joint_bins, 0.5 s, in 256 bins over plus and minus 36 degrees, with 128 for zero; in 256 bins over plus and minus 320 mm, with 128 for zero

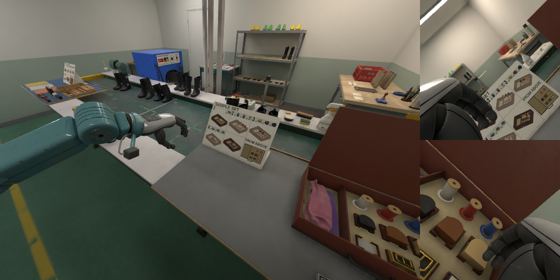R joints -38 37 65 104 55 -68 1, 203 -668 132, 1 0 -100, 81 -59 1, 41, tips 15 19 124, 22 74 125, 4 75 125. L joints 72 53 -61 120 61 -49 26, 499 108 335, 31 -28 -91, -66 62 -42, 41, tips 15 -19 124, 21 -75 125, 4 -75 125. Torso joints 419. Base. Head 0 37. Camera 122 0 618, 80 0 -60, 0 -100 0

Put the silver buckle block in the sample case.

133 129 127 128 123 121 127 109 128 128 128 128 128 128 128 128 128 113 120 145 122 131 118 117 110 128 128 128 128 128 128 128 128 128 146 128 128 128 128 128
